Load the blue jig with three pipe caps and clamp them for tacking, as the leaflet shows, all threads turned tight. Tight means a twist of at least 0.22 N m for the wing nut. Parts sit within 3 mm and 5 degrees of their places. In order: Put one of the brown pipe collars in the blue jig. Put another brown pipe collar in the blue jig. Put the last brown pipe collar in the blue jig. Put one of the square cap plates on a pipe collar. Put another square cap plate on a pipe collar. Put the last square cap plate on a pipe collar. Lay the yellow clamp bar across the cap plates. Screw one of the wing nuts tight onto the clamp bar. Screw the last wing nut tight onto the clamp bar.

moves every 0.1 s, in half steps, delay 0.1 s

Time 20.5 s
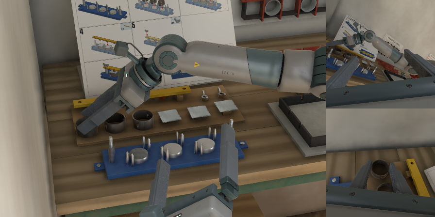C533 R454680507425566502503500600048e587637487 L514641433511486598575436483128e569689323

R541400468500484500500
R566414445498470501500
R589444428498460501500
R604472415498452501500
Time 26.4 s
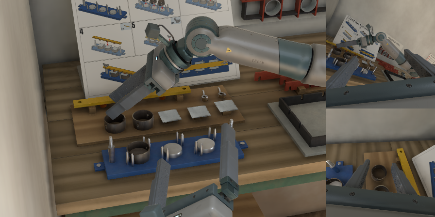C533 R470673512425566502502500600059e603642496 L514641433511486598575436483128e569688323

hold
R502514499
R499532498500502500500
R500544497
R502544499
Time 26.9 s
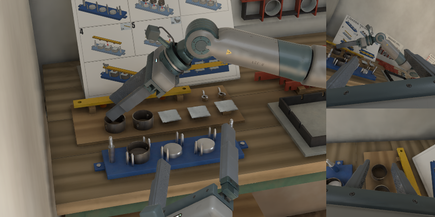C533 R470675512425566502503500600059e603643496 L514641433511486598575436483128e569688323

R503530500
R503516500
hold
hold
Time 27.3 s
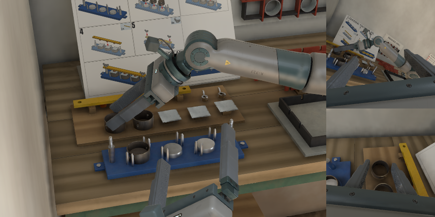C533 R469680512425566503503500600059e603645494 L514641433511486598575436483128e569688323

hold
R502498499500500500481
hold
hold
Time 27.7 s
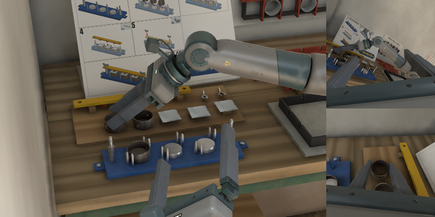C533 R469681512425566503503500600049e603645494 L514641433511486598575436483128e569688323

hold
R503484500
R503460500
R511432492498496501500
R527410480498490501500
R552416460500478500500
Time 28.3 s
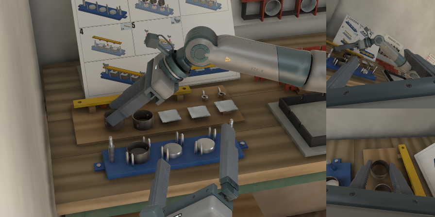C533 R470677512425566502503500600049e604643495 L514641433511486598575436483128e569688323

R578440438500466500500
R600470423500458500500
R614490412500452500500
R619498408498450501500
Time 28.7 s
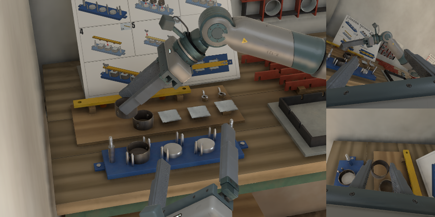C533 R479666504425566492489500599049e612642501 L514641433511486598575436483128e569688323

R621500407499450498500e587522521
R607510420499454498500
R583526437499464498500
R554544458498476501500
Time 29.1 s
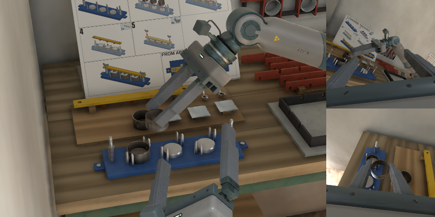C533 R497666491429566474465499594049e626646505 L514641433511486598575436483128e569688323

R528556477
R512550489
R505532496500498500500
hold
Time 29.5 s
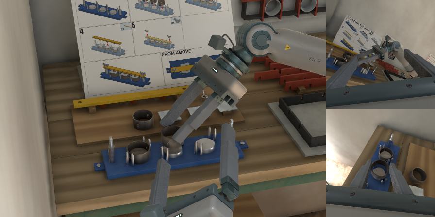C533 R503674486432565466456500590049e631650504 L514641433511486598575436483128e569689323

hold
hold
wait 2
R500502500
R500506500
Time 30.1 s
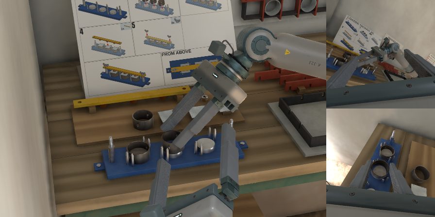C533 R503676486433566466455500589049e631650503 L514641433511486598575436483128e569689323

R499510498500500497500
R499512498
R502512499
R502512499
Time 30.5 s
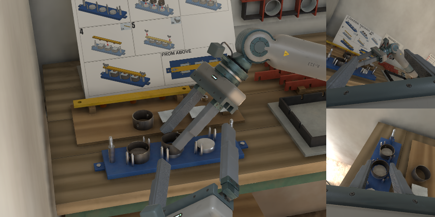C533 R503677486433566466455500589049e631650503 L514641433511486598575436483128e569689323

R502512499
R502510499
R502506499
hold
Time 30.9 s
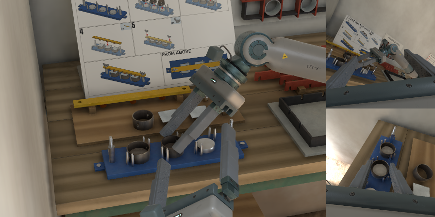C533 R503679486434567466455500589049e631651503 L514641433511486598575436483128e569689323

hold
R502500499500500500510
R502500499500500500508
R502500499
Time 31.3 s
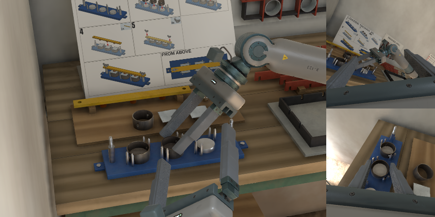C533 R503680486433566466455500589059e631651502 L514641433511486598575436483128e569689323

hold
R502484499
R500460500
R492434513500508500500
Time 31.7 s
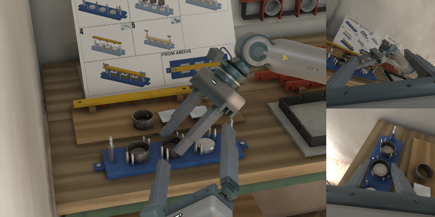C533 R503679486433566466455500589057e631651502 L514641433511486598575436483128e569689323

R480418534501518502500
R465424558500530500500
R452446577500538503500
R444470590500544503500
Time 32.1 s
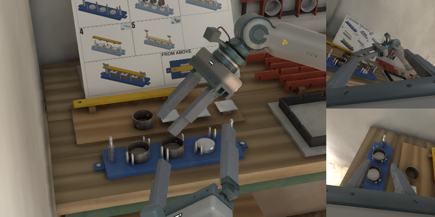C533 R500668491430566473464500593057e629647505 L514641433511486598575436483128e569689323

R443488598501548502500
R445498597501548502503
R447506593501546502500
R458520575501538502500
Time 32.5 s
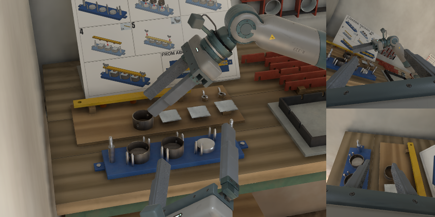C533 R491666506425566491488500599060e623645505 L514641433511486598575436483128e569689323

R472536550500526500500
R487538527500516500500
R495528511
hold
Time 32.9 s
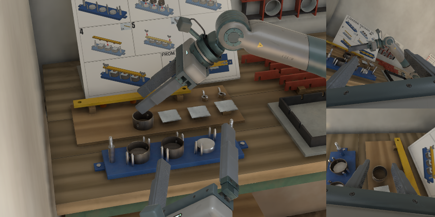C533 R486671514425566501502501600060e619646502 L514641433511486598575436483128e569689323

hold
hold
hold
R502512499
R502524499503500500500
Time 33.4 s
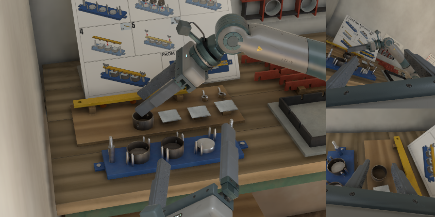C533 R486673515425566502503500600060e619647502 L514641433511486598575436483128e569688323

R502536499
R503536500
R502534499
R502526499
